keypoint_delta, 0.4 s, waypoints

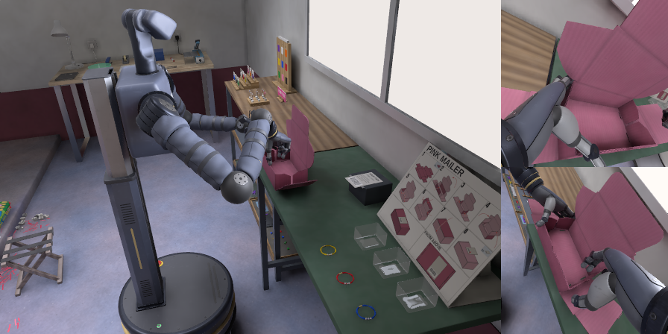R 59 681 1326, -3 100 -1, 63 3 77, 57, tips 15 11 125, 24 83 125, 6 83 125, -10 41 66, -22 39 60. L 77 759 1522, 24 41 -88, -93 -15 -33, 96, tips 17 37 106, 21 -129 107, 4 -131 108, -12 -131 105, -31 -125 83. Base. Camera 1601, -3 47 88, 100 6 0

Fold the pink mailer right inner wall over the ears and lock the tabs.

R514496407536513541522475557t500500500i500500500m500500500r500500500l500500500 L499510498500503501500499501t484497500i501502501m500500500r500500500l500500500 B500500500
